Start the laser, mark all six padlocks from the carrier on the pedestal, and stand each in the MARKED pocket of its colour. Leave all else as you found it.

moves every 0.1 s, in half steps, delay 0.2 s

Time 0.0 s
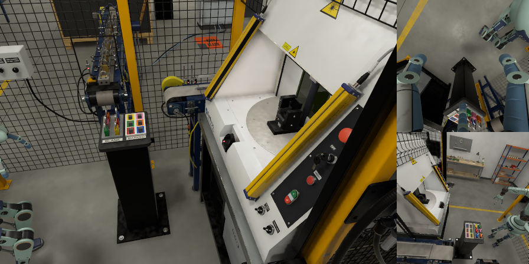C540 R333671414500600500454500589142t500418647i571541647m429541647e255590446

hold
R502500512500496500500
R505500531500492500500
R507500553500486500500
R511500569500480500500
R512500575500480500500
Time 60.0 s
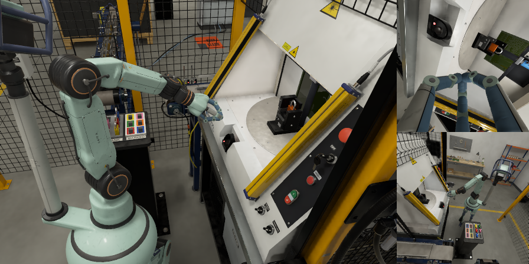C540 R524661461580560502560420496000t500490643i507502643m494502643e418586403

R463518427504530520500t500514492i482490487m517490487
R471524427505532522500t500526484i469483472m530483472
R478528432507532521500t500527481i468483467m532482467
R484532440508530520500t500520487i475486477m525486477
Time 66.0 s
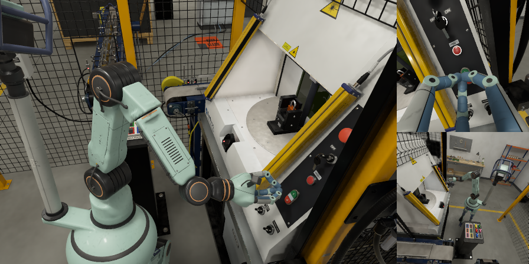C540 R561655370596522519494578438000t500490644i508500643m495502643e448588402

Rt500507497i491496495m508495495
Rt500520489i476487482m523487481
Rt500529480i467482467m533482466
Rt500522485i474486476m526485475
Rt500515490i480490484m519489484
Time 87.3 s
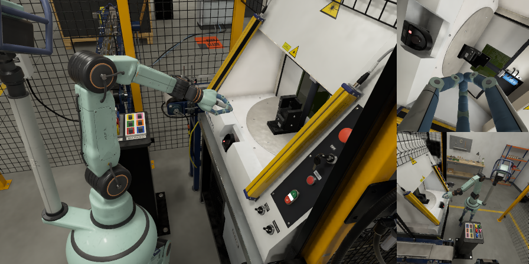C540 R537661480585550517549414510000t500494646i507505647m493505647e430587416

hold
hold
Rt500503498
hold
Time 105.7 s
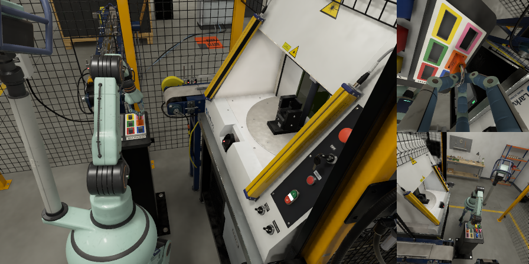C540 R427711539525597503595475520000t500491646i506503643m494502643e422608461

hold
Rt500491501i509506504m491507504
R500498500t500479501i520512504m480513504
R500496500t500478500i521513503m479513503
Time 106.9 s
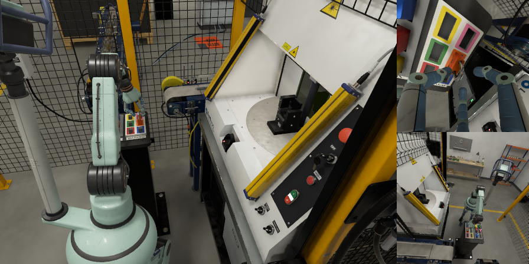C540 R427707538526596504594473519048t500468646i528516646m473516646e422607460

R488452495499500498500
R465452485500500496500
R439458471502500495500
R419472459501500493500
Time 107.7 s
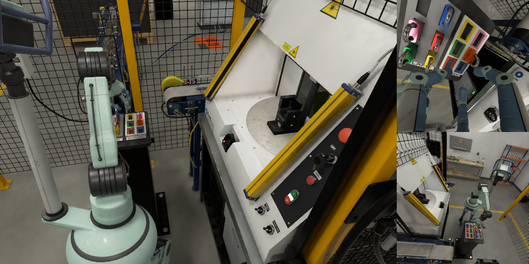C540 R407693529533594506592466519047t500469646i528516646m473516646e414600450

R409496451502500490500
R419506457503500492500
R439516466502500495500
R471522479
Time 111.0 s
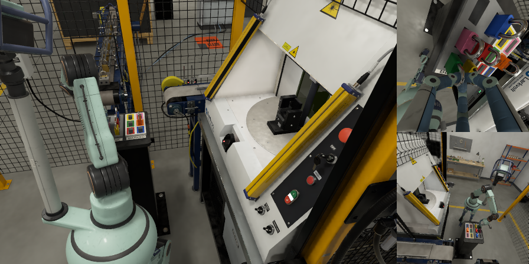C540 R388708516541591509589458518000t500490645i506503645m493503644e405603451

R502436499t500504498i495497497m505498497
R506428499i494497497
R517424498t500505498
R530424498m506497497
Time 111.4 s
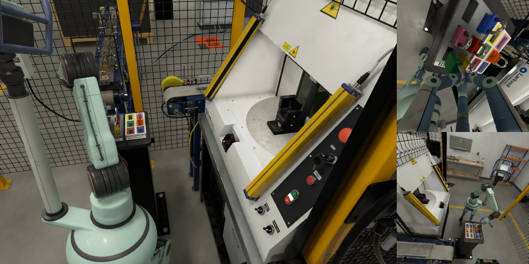C540 R388695516541591509589458518000t500491645i506503644m494503644e408599446

R549434494i493497497
R566442492501500497500i494497497m505498497
R580456489t500504498i495498497m504498498
R594464489500500496500t500502499i497499498m503499499
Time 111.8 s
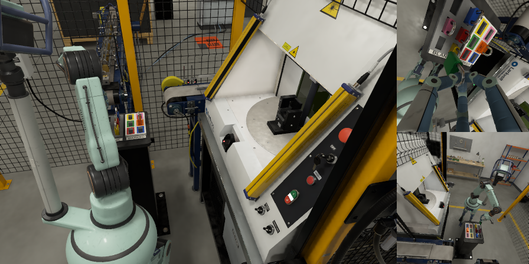C540 R396680515541591509589458518000t500491645i506503645m494503644e415594439

R599472486i498499499m502500499
R602474487t500501500i498500500m501500500
R600474488501500497500i499500500
R602474487502500495500t500501500
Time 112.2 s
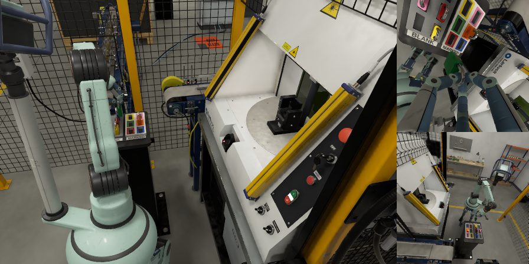C540 R418672512543590509588456518000t500490646i506503645m493504645e424590429

R603476486i499500500m500501500
R603476486t500501500
R600476488500502496500i500501500
R602474487t500500499
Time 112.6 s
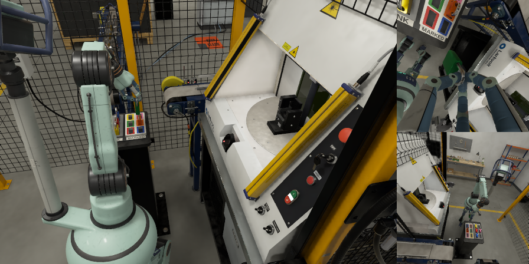C540 R440667509545589509587454518002t500490646i507504646m492504646e428588420

R602474487502500495500m499500500
R604476488
R602476487t500501500
R602476487502500495500t500504499i498498499m503499499
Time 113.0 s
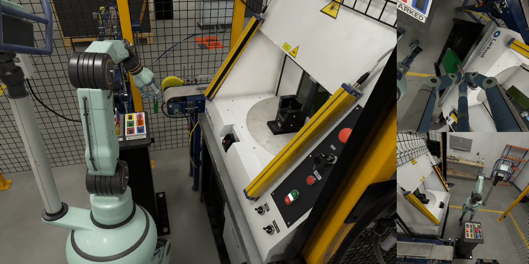C540 R463662506547588510586452518004t500488646i507505646m492505646e429587416

R603478486t500505498i496497498m505497498
R603480486501500493500m504498498
R603482486501500493500t500503499i498498499m502499499
R603484484501500493500t500502499i499499499m501499500
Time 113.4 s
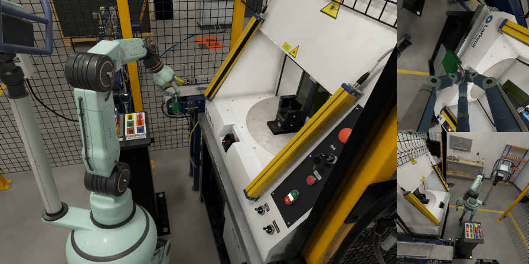C540 R486657503548587510585451517002t500489646i506504646m493504645e429587416

R602486483503500492500m500499500
R603488482502500490500t500501499i500499500m500499500
R602490480503500489500m499500500
R604494479502500487500i501500500
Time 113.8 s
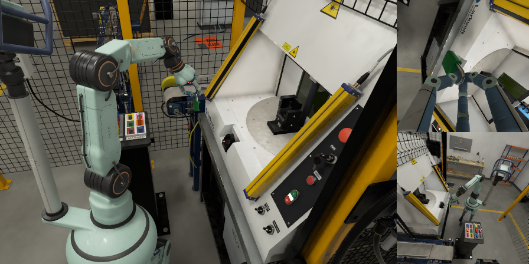C540 R509654499552584511583446517002t500489647i507504646m492504646e432588420

R603496477502500487500
R602500478502500487500
R602500478503500485500
R602502478503502485500t500503499i498499499m502499499
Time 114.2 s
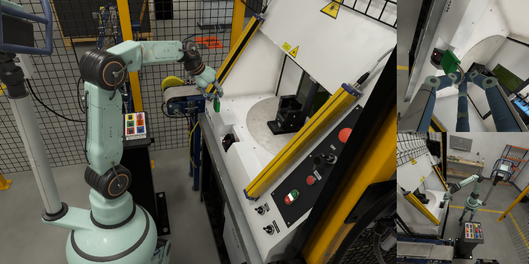C540 R532652494559580512578440516004t500488647i507504646m491505646e437589424

R601504481503502485500
R601506485503500485500
R600504492502500483500
R598504498504500482500t500502499
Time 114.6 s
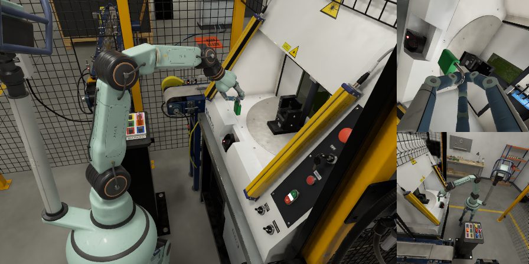C540 R554652489567573513572432514003t500489646i507504646m492505646e447592429

R595506504505500484500i499499500m501500500
R590506507503500485500
R583506512503500485500t500501500m499500500
R578506515503500485500i500500499
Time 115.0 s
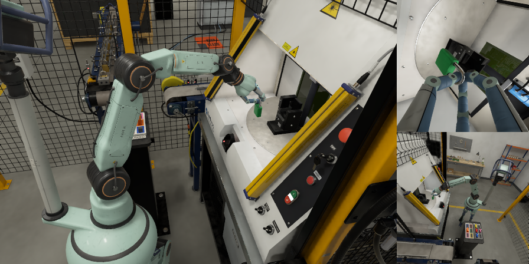C540 R576653488574565515564424513003t500489646i507504646m492505646e459598434

R564506514502498487500
R547504512503498492500i501500500
R530502509503500494500
R516500505
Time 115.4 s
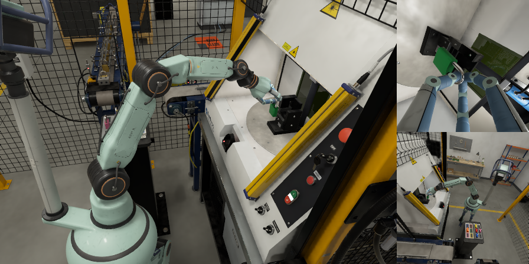C540 R592654491580558516557419512004t500488647i507504646m491505646e469604437

R506500503501500497500
hold
R501500502
hold
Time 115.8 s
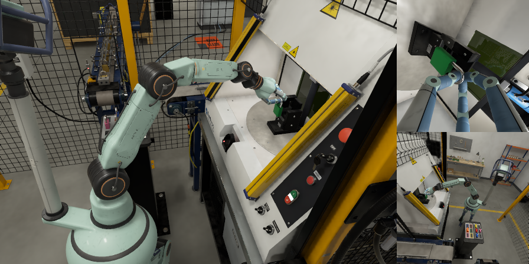C540 R595654492581556516555417511005t500488647i508505646m491505646e470606438

hold
hold
R504500500
R511500503
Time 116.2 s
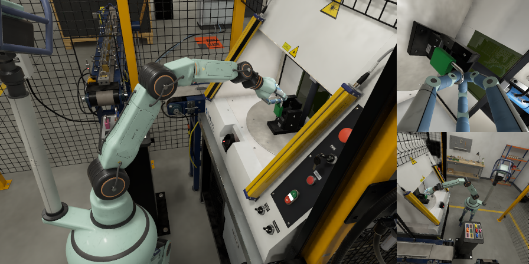C540 R595654492581556517555417511005t500488647i508505646m491505646e470606438

R521502505
R531502506
R540500508
R546502510
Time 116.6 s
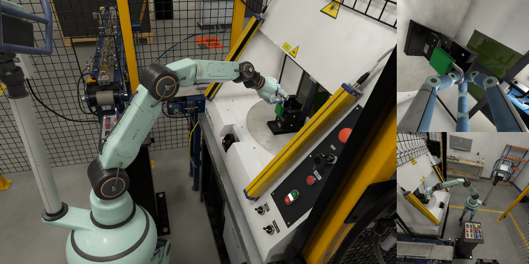C540 R598655493581556516555417511005t500488647i508505646m491505646e474609439

R543502509
R538500507
R532500506
R525504505
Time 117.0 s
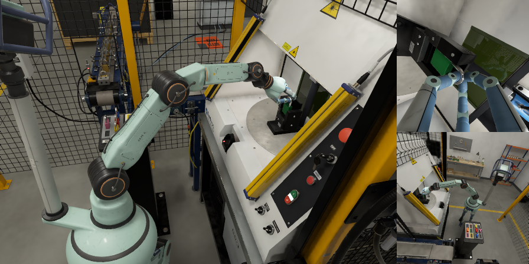C540 R608655495581556516555417511005t500488647i508505646m491505646e483617442

R515506503
R508506503
R503508501
R498508501
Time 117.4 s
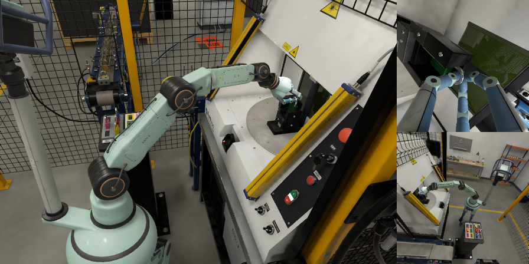C540 R613656496581556516555417511005t500488647i508505646m491505646e487622443

R493504499
R490502498
R489502497
R489508497
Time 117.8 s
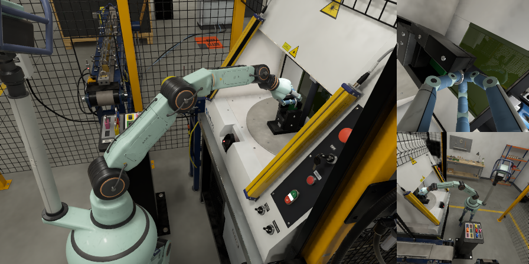C540 R612657496581556517555417511005t500488647i508505646m491505646e485620442

R492510497
R496510500
R497508499
hold
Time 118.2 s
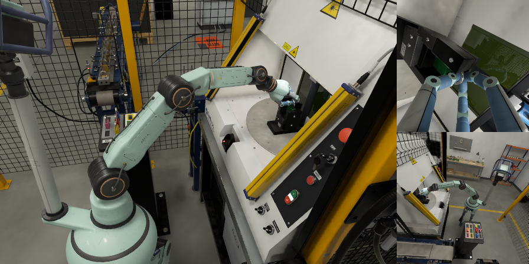C540 R610659495581556517555417511005t500488647i508505646m491505646e484619442

Ri499500500
Rt500501499
hold
Rt500501500i500499500
Rt500499500i502500500m499501500
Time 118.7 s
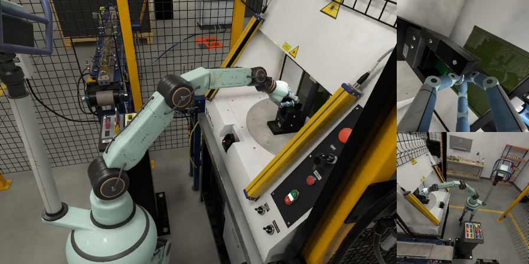C540 R610660495581556517555417511005t500488647i508505646m491505646e484619442

Rt500497500i504502500m497502500
Rt500494500i505503500m495503500
Rt500492500i508505500m493504500
Rt500495500m494503501
hold
R498500501m498501501
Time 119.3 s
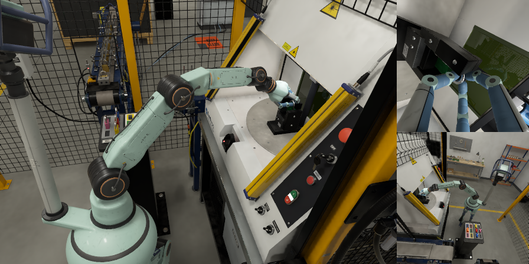C540 R610660495581556517555417511018t500481647i514508646m486508646e484619442

R497496499
R493492499i501500501
R485486497
R475480495
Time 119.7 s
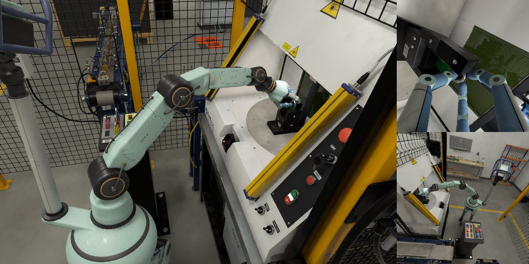C540 R610659495581556517555417511023t500480647i517510646m483509647e483618442

R462476493
R452480491
R451482489
R457486491
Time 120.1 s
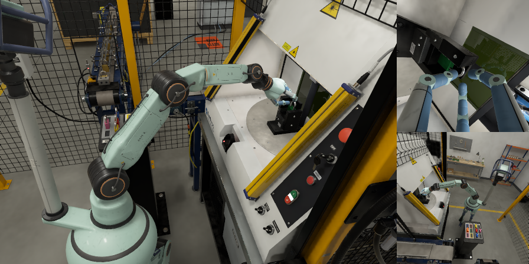C540 R603655494581556517554417511023t500480647i517510647m483509647e476610440

R470492495
R485498497
hold
hold
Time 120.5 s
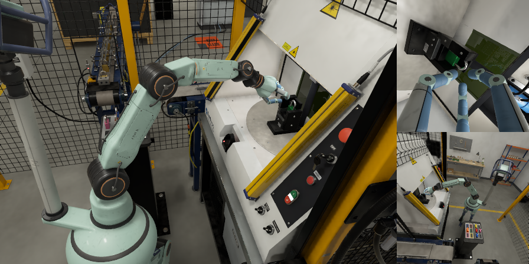C540 R595653492581556517554417511023t500480647i517510647m483509647e470605438

hold
R473504496t500506500i495497500m505498500
R445508490499500503500
R421510483500500504500t500506500i494497500m505497500
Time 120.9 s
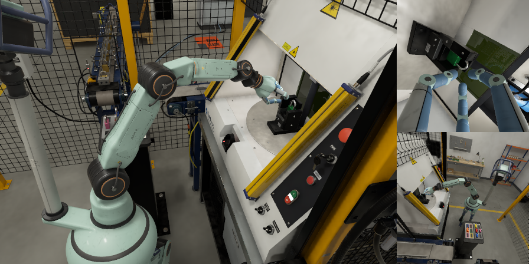C540 R593653492581556517555417511022t500481647i516510647m484509647e468604437

R408514481498500505500t500506499i494497499m505497499
R401518480498500505500t500506500i494497500m505497500
R404522481498500505500t500505500i495497500m505497500
R404526481498500505500t500505500i495497500m504498500
